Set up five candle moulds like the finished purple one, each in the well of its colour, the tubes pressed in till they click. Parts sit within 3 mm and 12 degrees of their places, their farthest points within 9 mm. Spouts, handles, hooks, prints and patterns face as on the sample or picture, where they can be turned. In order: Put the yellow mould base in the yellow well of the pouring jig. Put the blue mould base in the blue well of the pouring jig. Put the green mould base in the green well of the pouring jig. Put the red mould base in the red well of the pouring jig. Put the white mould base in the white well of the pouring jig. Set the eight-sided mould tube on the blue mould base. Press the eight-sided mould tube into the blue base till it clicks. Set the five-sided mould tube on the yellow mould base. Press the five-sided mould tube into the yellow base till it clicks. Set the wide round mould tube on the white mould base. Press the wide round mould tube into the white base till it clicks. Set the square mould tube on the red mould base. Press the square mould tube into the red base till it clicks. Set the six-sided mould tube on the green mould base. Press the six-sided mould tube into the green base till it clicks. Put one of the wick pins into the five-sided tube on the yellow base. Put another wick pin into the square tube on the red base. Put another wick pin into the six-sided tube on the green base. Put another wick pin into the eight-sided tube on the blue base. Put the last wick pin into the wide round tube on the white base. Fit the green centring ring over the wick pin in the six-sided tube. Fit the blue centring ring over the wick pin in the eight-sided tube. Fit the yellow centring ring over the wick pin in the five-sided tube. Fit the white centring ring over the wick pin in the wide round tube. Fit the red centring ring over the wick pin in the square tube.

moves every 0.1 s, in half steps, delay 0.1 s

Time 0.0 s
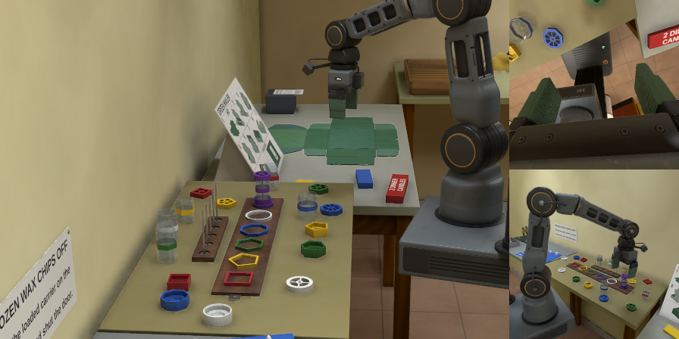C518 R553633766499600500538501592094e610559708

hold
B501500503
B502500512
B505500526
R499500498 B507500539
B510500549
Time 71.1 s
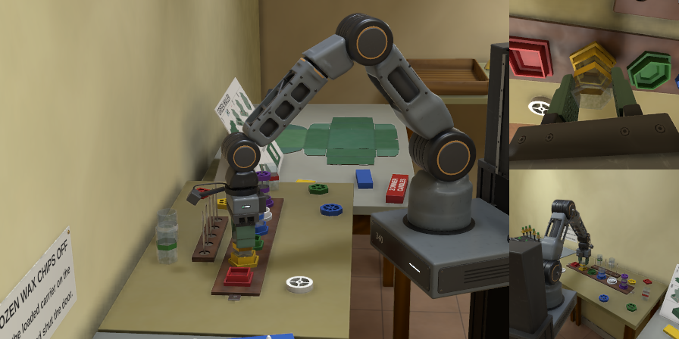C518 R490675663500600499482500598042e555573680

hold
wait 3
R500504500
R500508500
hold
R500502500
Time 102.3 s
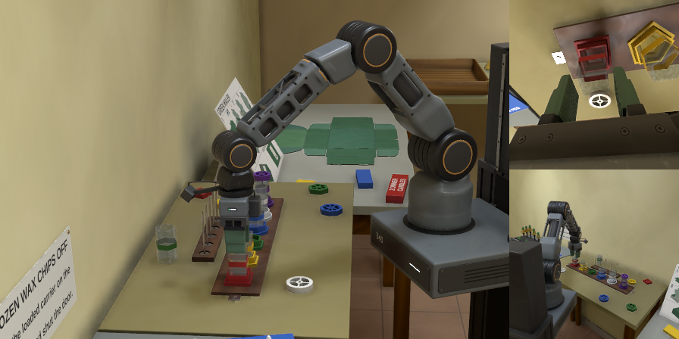C518 R487670641500600499512501599047e554575671

R500522500
R500512500
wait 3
R500500500500500500460
R500500500500500500460
R500500500500500500460
hold
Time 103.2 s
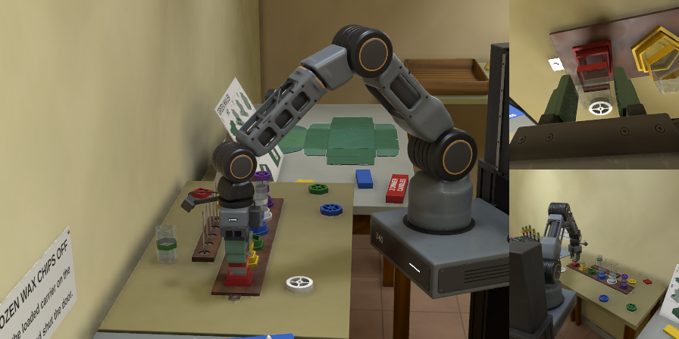C518 R487674641500600499512501599047e552577670

hold
R500500500500500500461
hold
hold
R501496502
R501494502
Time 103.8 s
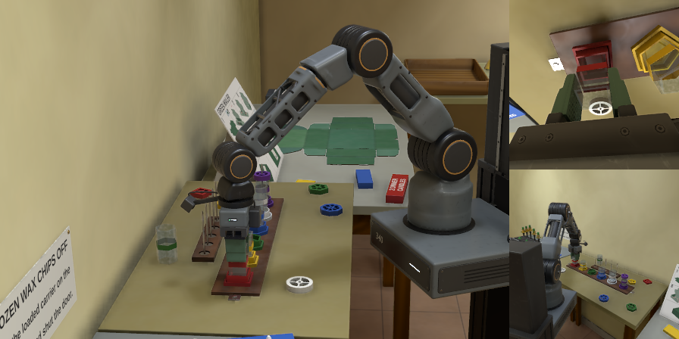C518 R487674641500600499512501599035e552577670

R500494500
hold
R500498500
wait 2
R500504500
R500508500
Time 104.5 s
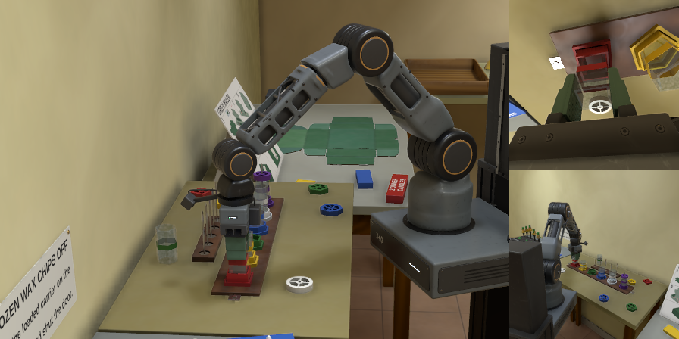C518 R487673641500600499512501599035e553577670

hold
hold
R500500500
hold
R500500500500498500524
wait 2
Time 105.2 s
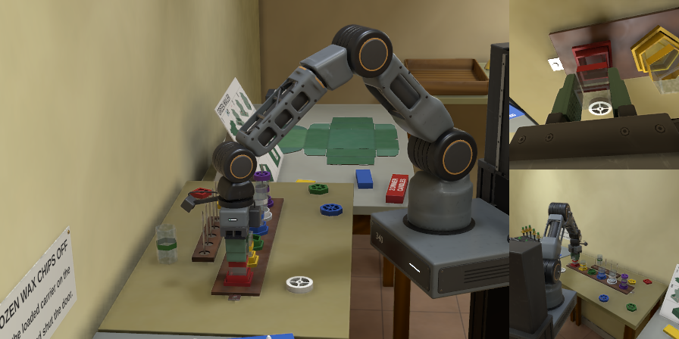C518 R487674641500600499512501599035e552577670

hold
hold
hold
R500498500
R500490500
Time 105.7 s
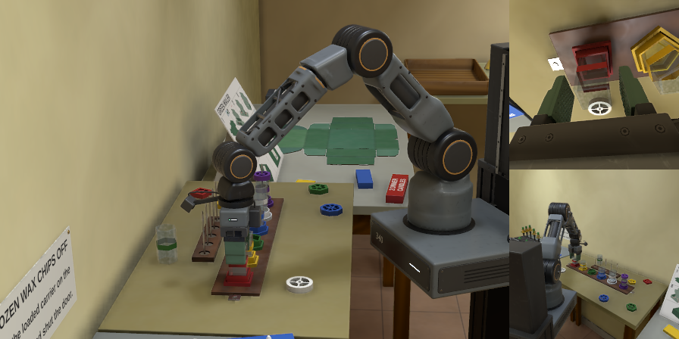C518 R487674641500600499511501599059e552577670

R500480500
R500468500
R498458501
R487448513500502500500
R469444526500504500500
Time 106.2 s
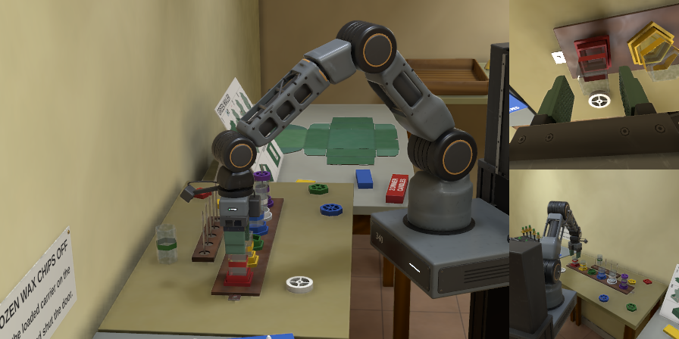C518 R487667641500600499511501599059e555575671

R443458546500506500500
R425476561500506500500
R417492568500506500500
R416502569500506500500
R416508569500506500500
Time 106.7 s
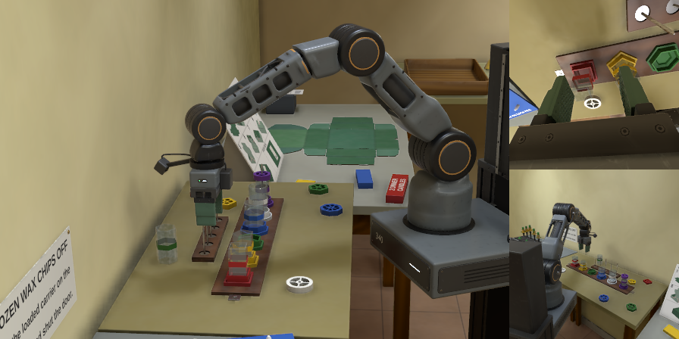C518 R469657656500600499517501599059e545581677

R417512568501508502500
R428520559501508502500
R444526547500506500500
R464528529500504500500
R480526514501504502500
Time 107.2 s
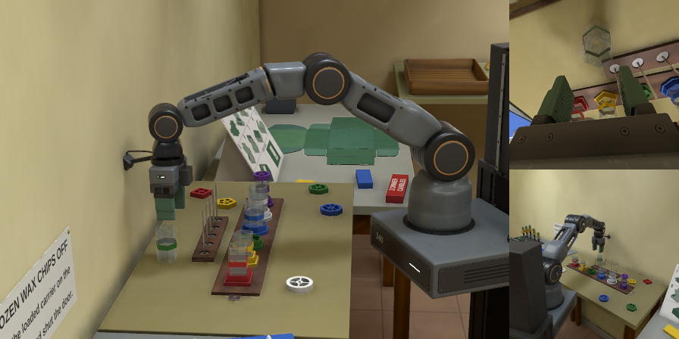C518 R451662671500600499523501597059e533594682

R491514505
hold
R500500500
hold
R500504500
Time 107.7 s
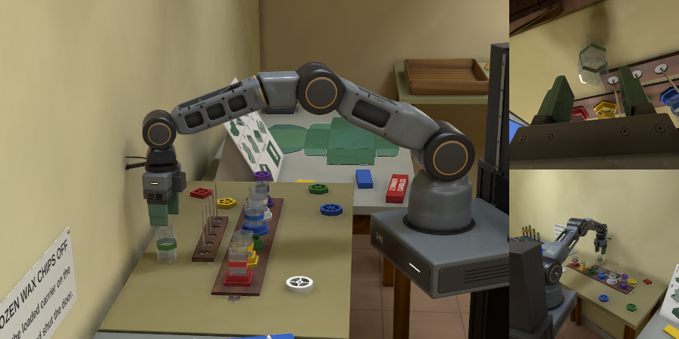C518 R448665673500600499524501597059e531598683

R500524500500502500500
R502546499500506500500
R499548498
R499538498
R500522500
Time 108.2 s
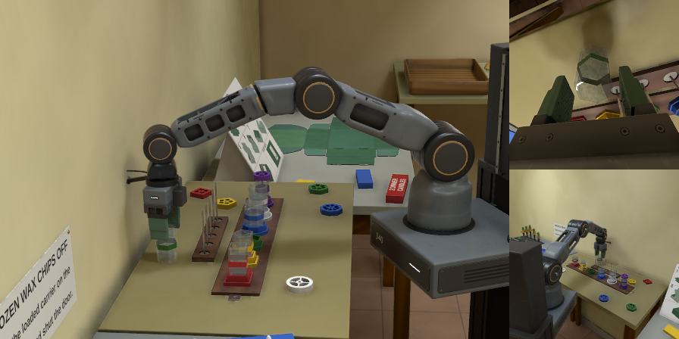C518 R448675673500600499527501596059e529601682

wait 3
R500500500500500500460
R500500500500500500460
R500500500500500500460
hold
R500500500500500500460
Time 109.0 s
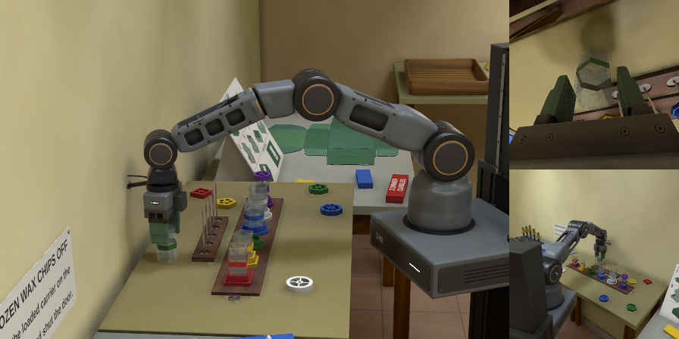C518 R448676673499600499527501596049e529601682

R500498500500500500460
R500498500500500500490
R500500500500500500490
R500494500500500500490
R500482500
R500462500500502500500
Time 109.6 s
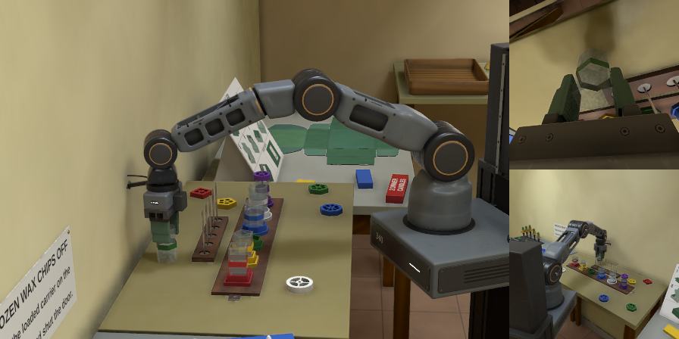C518 R448675673500600499527501596040e529601682

R503442501500506500500
R508424502500508500500
R514412503500510500500
R525410506500512500500
R539416511499512498500
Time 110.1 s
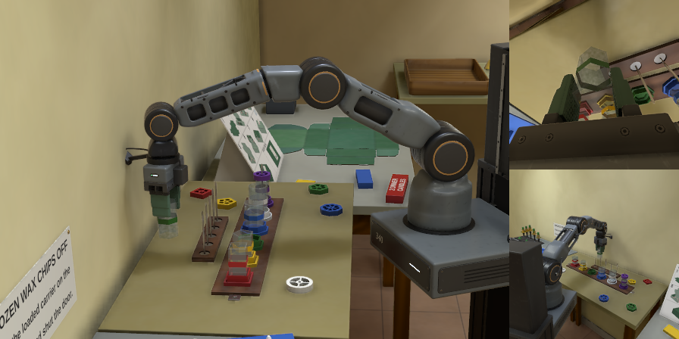C518 R450658673499600499532501595040e533594683

R558434514499512498500
R574456518500510500500
R585480521500510500500
R591502523500512500500
R591518523501512497500
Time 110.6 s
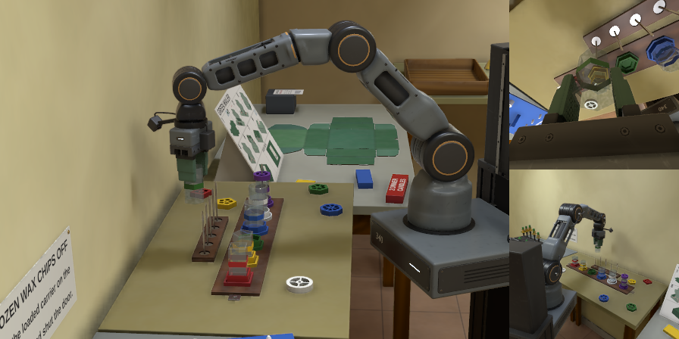C518 R467643678499600499542502591040e550575686

R589526524501512497500
R583538522500512500500
R572552519500512500500
R551560511501512497500
R522564505501510497500
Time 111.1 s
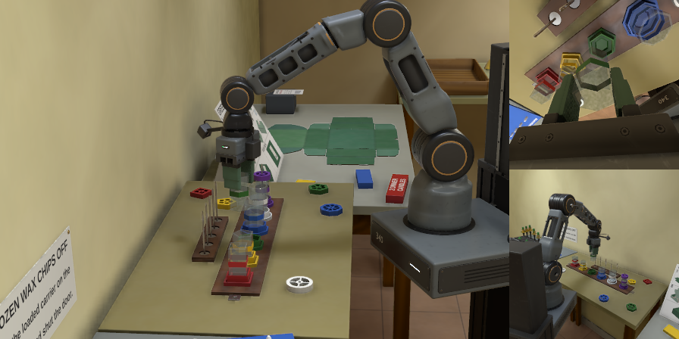C518 R491654684499600499554501584040e567565689

R505558501500510500500
R500544500500508500500
R499524498500506500500
hold
R500500500
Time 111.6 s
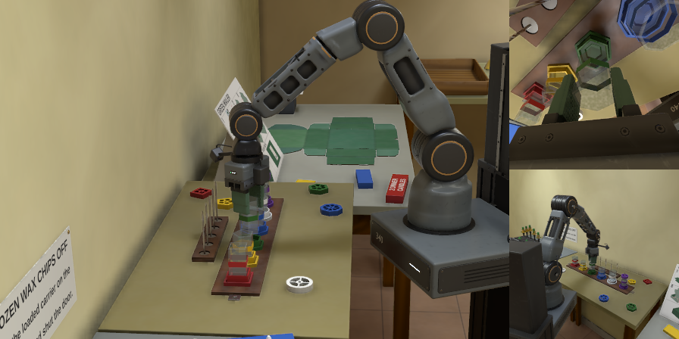C518 R492666684500600499560501580040e562567688

hold
hold
R500510500
R500520500
R498524501
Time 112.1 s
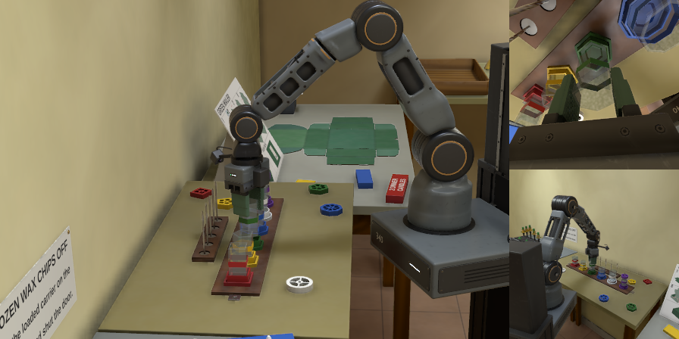C518 R493668684500600499560501580040e561568688

R498520501
R500514500
R500510500
hold
hold
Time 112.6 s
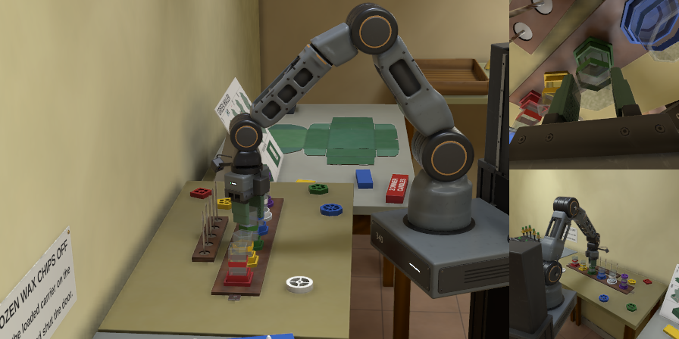C518 R492671684500600499560501580040e559569688

R500504500500500500512
hold
hold
hold
hold
hold
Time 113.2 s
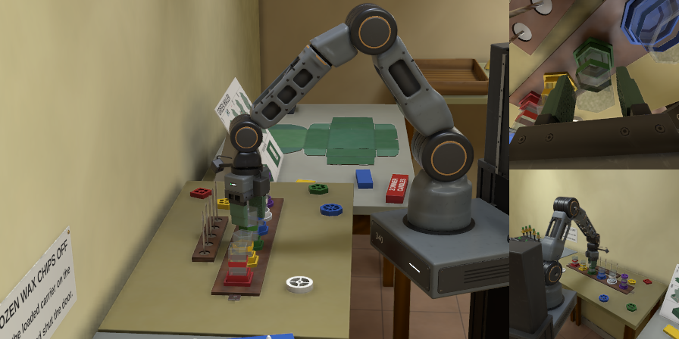C518 R492672684500600499560501580052e559569688

R500484500
R500456500
R500452500
hold
R500496500
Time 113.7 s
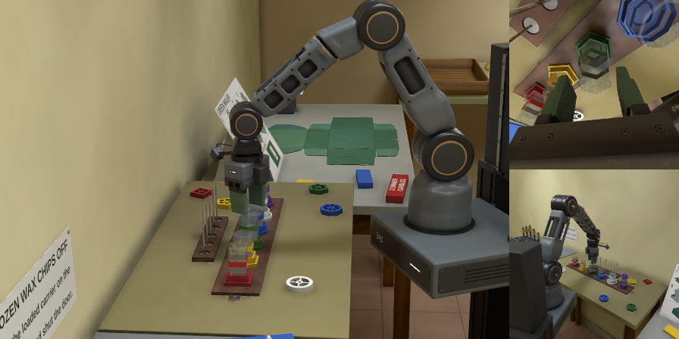C518 R492664684499600499560501580052e563567689

hold
R500500500
R500502500500500500472
hold
hold
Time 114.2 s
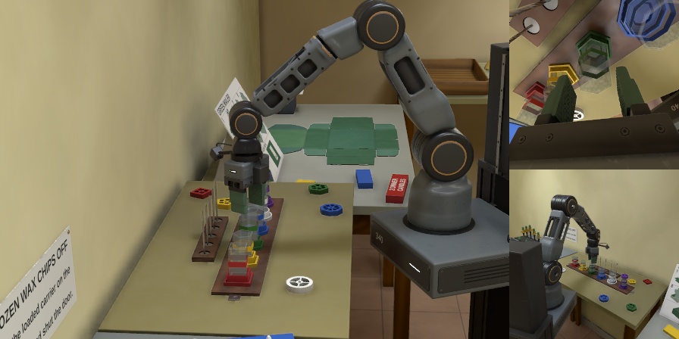C518 R492664684500600499560501580052e563567689

hold
hold
hold
hold
hold
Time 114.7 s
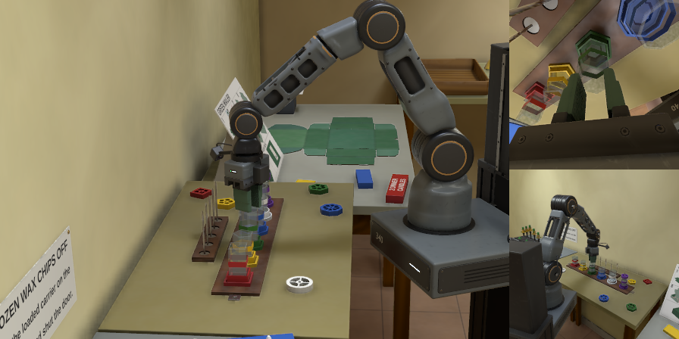C518 R492664684500600499560501580024e563567689

R500502500
R500506500
R500510500
R500516500
R500524500
R500534500
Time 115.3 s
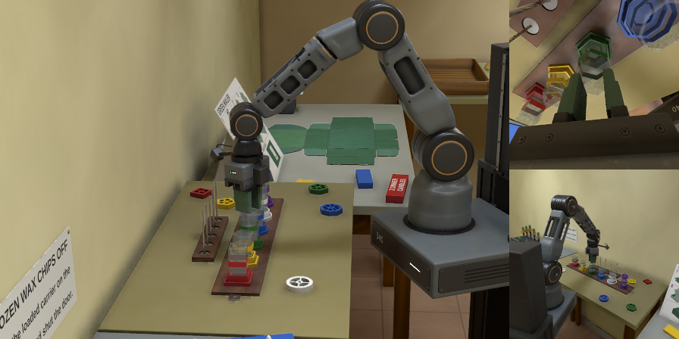C518 R492665684499600499560501580024e562567689

R500538500
hold
R500530500
R500516500
R500506500
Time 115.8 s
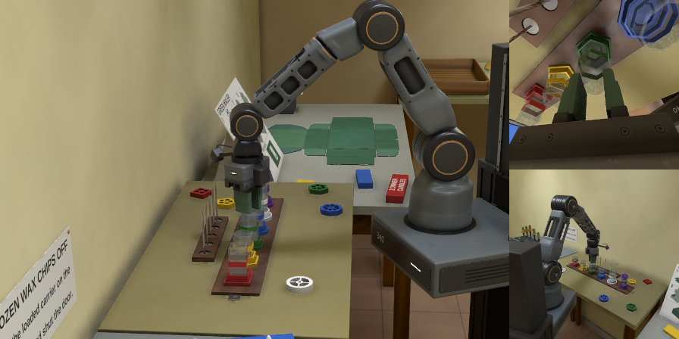C518 R492665684499600499560501580024e562567689

R500496500
R500492500
hold
hold
hold
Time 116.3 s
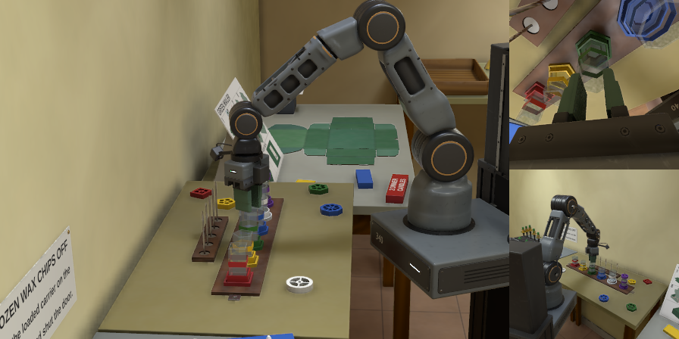C518 R493664684500600499560501580024e563567689

R500500500500500500528
hold
hold
hold
hold
hold
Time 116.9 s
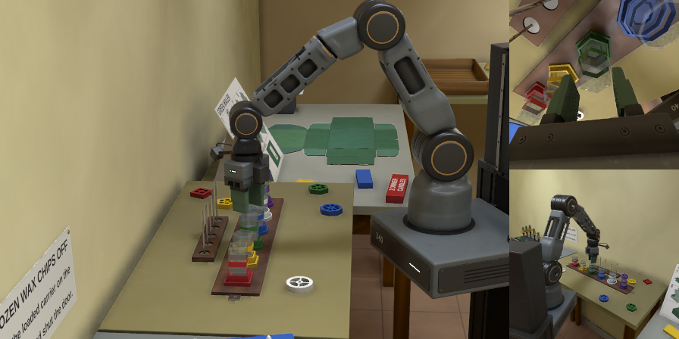C518 R492664684500600499560501580048e563567689

R500502500
R500520500
R500536500
R500534500
R500522500
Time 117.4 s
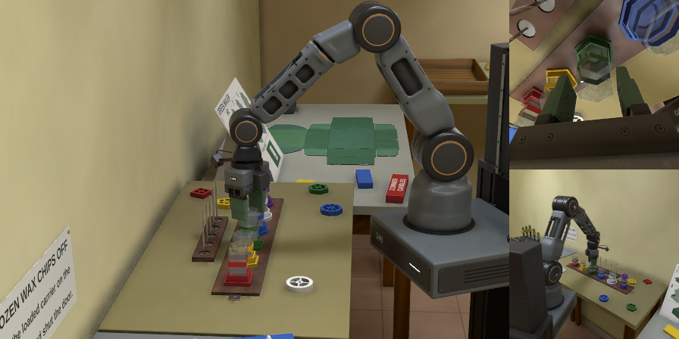C518 R492670684500600499560501580052e560568688

hold
R498502501
hold
R500500500
R500500500500500500460
R500500500500500500460
R500500500500500500460
hold
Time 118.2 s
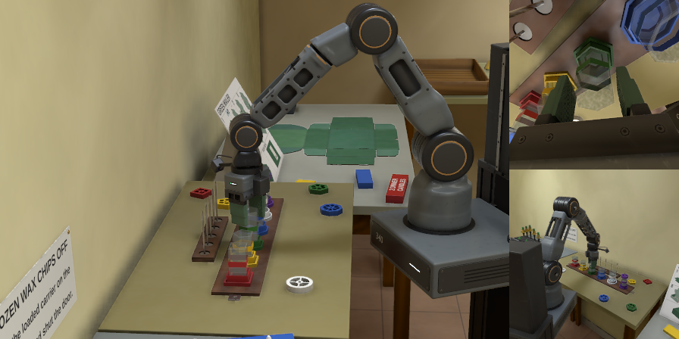C518 R492671684500600499560501580052e559569688

hold
R500500500500500500460
R500500500500500500490
R500500500500500500490
R500500500500500500490
R500496500
R500492500
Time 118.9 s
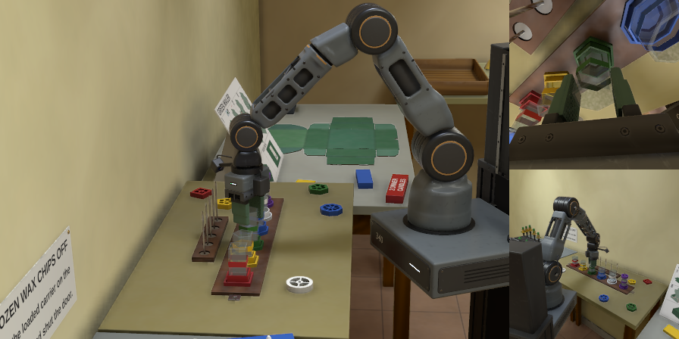C518 R492671684500600499560501580040e560569688

hold
hold
hold
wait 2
R500504500
R500508500
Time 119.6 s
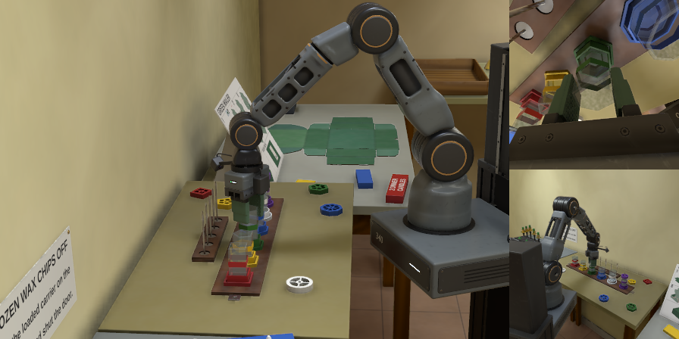C518 R492670684500600499560501580040e560568688

hold
hold
R500500500500500500514
hold
hold
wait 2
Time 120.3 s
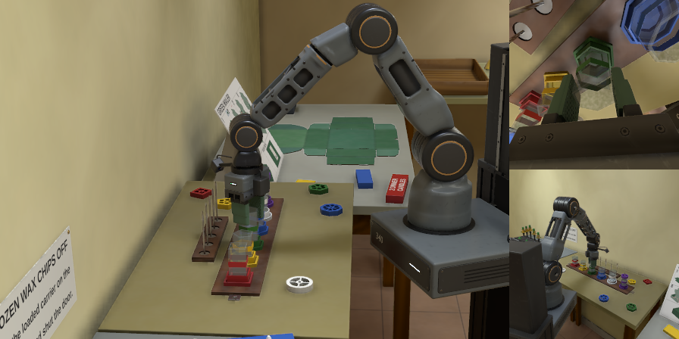C518 R492671684500600499560501580051e559569688

hold
hold
R500492500
R500480500
R500466500
R498460501
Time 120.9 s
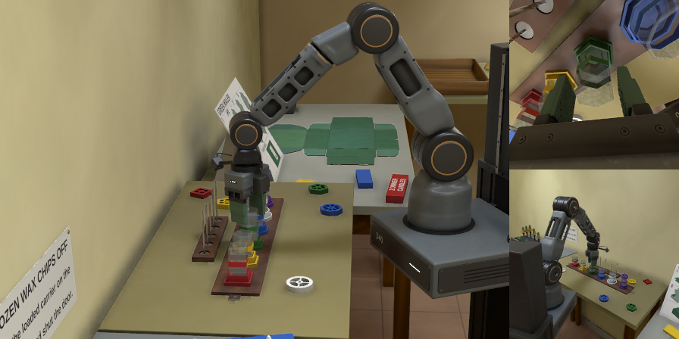C518 R492668684500600499560501580054e562567688

R479460503
R456462505
R437468508
R426472509500502500500
R429482510
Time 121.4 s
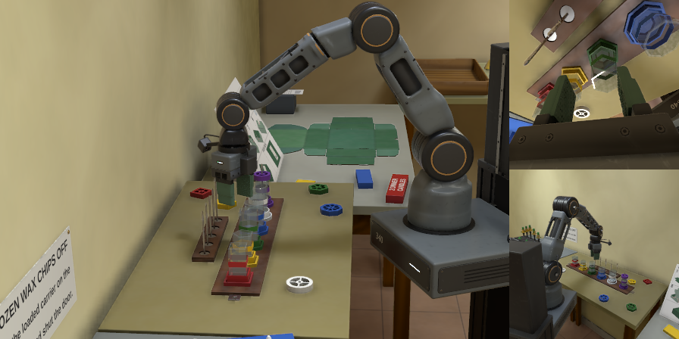C518 R482658686500600499560501580054e556570689

R440490508500502500500
R456500505
R474508504
R489508502
hold
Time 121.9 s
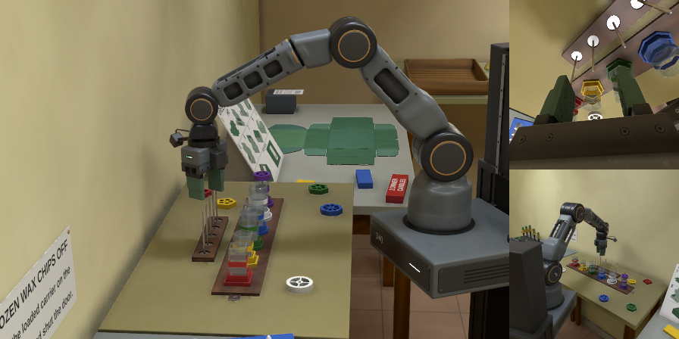C518 R470657687500600499561500579054e549576689

R500500500
hold
R500504500498502501468
R500526500
R499548503
R499550503
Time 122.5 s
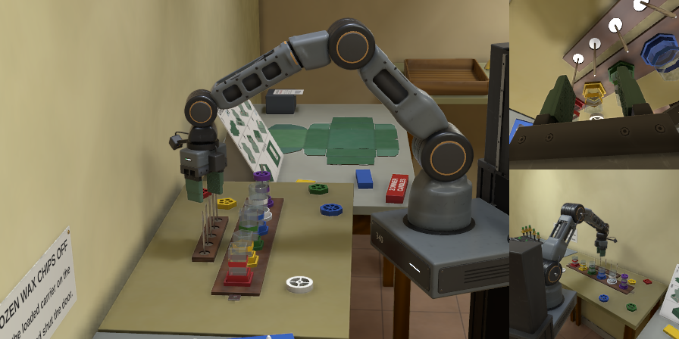C518 R469659687499600499562502578054e548577689

R500540500
R500522500
hold
R500500500
hold
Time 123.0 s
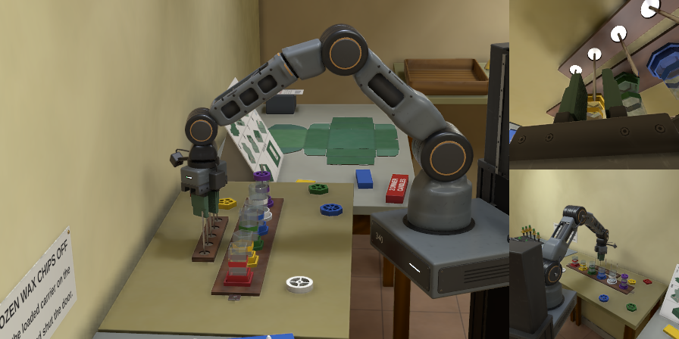C518 R469668688500600499562501578022e545579690

R500500500500500500478
hold
hold
hold
hold
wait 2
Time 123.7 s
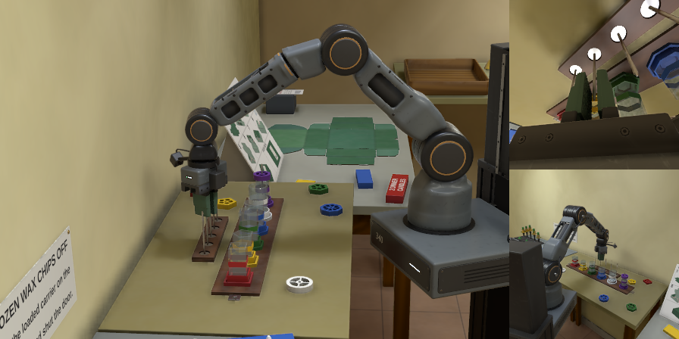C518 R469668688499600499562501578007e545579690

hold
R500496500
R500480500
R501462497
R511448487500498500500
